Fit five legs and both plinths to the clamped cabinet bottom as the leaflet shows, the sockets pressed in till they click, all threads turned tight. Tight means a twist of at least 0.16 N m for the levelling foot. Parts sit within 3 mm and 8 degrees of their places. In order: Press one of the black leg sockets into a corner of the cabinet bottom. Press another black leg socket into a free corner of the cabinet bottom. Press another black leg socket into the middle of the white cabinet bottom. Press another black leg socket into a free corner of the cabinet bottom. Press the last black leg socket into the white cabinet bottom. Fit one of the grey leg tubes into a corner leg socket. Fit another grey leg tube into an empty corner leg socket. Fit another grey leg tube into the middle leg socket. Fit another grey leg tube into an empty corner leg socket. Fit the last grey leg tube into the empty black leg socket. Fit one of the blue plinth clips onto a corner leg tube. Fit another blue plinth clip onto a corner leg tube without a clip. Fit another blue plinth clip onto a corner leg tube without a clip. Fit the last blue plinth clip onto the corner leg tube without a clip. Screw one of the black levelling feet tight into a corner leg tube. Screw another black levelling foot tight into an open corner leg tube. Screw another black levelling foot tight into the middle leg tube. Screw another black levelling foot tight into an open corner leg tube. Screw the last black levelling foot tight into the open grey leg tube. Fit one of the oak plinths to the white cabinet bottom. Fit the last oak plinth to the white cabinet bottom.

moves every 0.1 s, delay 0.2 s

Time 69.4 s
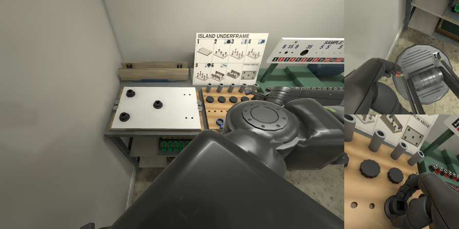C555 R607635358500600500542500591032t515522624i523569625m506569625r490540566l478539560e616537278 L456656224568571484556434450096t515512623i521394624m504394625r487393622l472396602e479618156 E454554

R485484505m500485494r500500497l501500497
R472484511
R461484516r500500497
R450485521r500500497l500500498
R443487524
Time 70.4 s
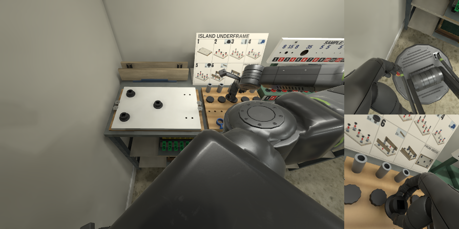C555 R576621371500600500542500591029t515524624i525569625m506568625r491540558l479540553e614536297 L456656224568571484556434450096t515512623i521394624m504394625r487393622l472396602e480618156 E454554

R438499525i497486496r500502499l500501499
R440503525
R442507524
R449512521
R459516517
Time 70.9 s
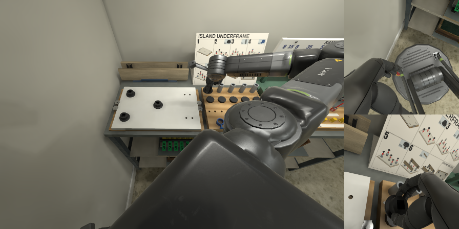C555 R547621383500600500542500591029t515524624i524569625m506568625r490542556l478541551e602545324 L456656224568571484556434450096t515512623i521394624m504394625r487393622l472396602e480618156 E454554

R474519511
R486518505
R495511501
R497504500
hold
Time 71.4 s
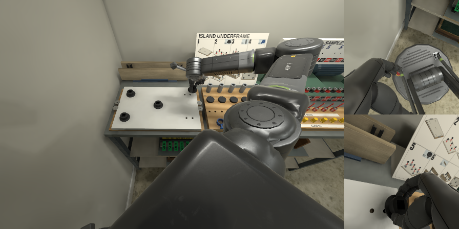C555 R531628390500600500542500591029t515524624i524569625m506568625r490542556l478541551e588552339 L457656224568571484556434450096t515512623i521394624m504394625r487393622l472396602e480618155 E454554

hold
hold
R491502498501501500500
R483505496501502501500
R482509496
R487511498501501500500
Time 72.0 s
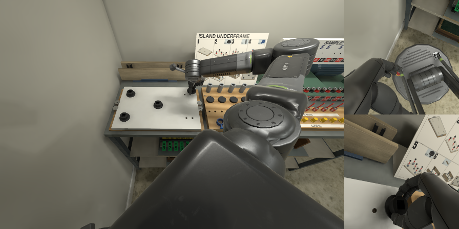C555 R529630390500600501542500591029t515524624i524569625m506568625r490542556l478541551e587552340 L457656224568571484556434450096t515512623i521394624m504394625r487393622l472396602e480618156 E454554

R494511499
R497510499
R499510500
R499513500
R499516500
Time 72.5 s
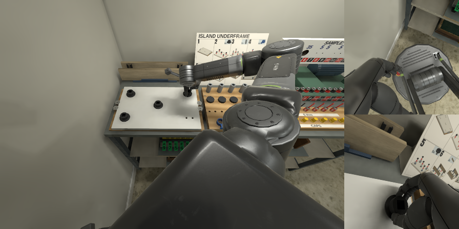C555 R524635389499600502544499590029t515524624i524569625m506568625r490542556l478541551e582555343 L457656224568571484556434450096t515512623i521394624m504394625r487393622l472396602e480618156 E454554

R499518500i498487497m499487496r500501500l500501500
R499516500
R500515500
R500511500
R500507500
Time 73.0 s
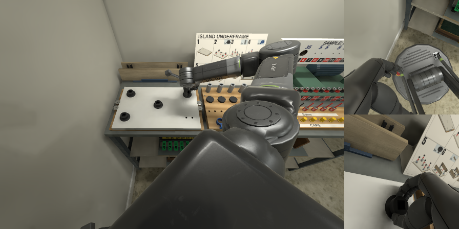C554 R524637390498600503544498590029t514524624i523568625m505568625r490543556l478542551e581556345 L457657225569571484556434450096t515512623i521394624m504394625r487393622l472396602e480618157 E454554

R500502500
R500497499
hold
R500497500
hold
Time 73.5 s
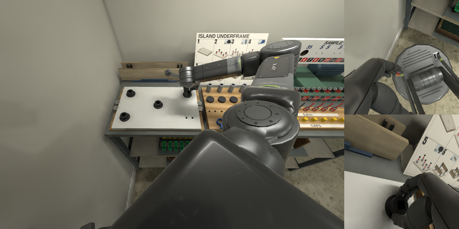C555 R524636389499600501544499590029t514524624i523569625m505568625r490543556l478542551e582556344 L457656224569571484556434450096t515512623i521394624m504394625r487393622l472396602e480618156 E454554

R499497500
hold
R499497500t501515497i499493499m500493498
Rt500499500i500499500m500499500
Ri500501500m500501500
R499497500t500499500i500502500m500502500
